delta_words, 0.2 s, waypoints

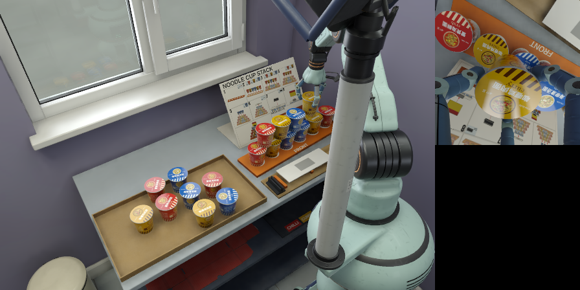R 363 810 1241, 0 100 0, -83 0 -55, 69, tips 0 -42 146, 37 22 146, -37 21 147. Base. Camera 1014, -3 65 76, 100 4 0

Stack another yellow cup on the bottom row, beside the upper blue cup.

R left 1 down 14 near 1 tipaway 0 close 14t500509498i488493498m512493497 B500500500
